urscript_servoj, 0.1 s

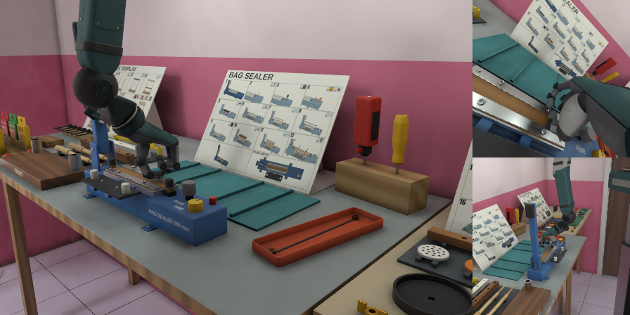R joints 55 82 109 -50 5, 325 -346 870, 7 -1 -100, 52 -85 4, 0, tips 11 39 106, 24 54 108, 7 45 70. Torso joints 934. Base. Camera -499 -458 1138, 96 -5 -26, -6 -100 -1
servoj([0.9581, 1.4308, 1.8973, -0.8757, 0.0808])
rq_move(255)
set_thumb([0.011, 0.039, 0.106])
set_index([0.024, 0.054, 0.108])
set_middle([0.007, 0.045, 0.070])
set_torso([0.934])
set_base([0.000, 0.000, 0.0000])

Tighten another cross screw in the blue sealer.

servoj([0.9593, 1.4333, 1.8951, -0.8747, 0.0801])
set_thumb([0.016, 0.043, 0.104])
set_index([0.022, 0.047, 0.105])
set_middle([0.007, 0.045, 0.069])
set_base([0.000, 0.000, -0.0004])
